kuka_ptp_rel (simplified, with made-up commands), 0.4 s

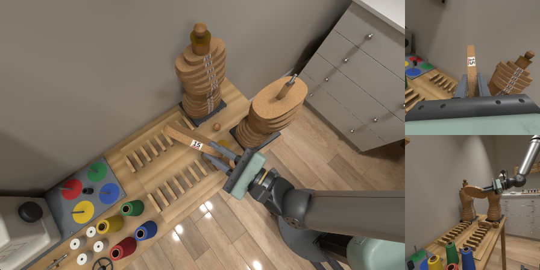R joints -36 32 8 116 34 -55 129, 591 366 309, 95 26 -16, 31 -82 48, 19. Torso joints 543. Base. Camera 505 450 756, 28 -19 -94, -61 -79 -2

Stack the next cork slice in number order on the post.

PTP_REL {A1 8.70, A2 -9.37, A3 -4.61, A4 9.41, A5 -27.94, A6 -2.59, A7 0.74}
GRIP(0.4)
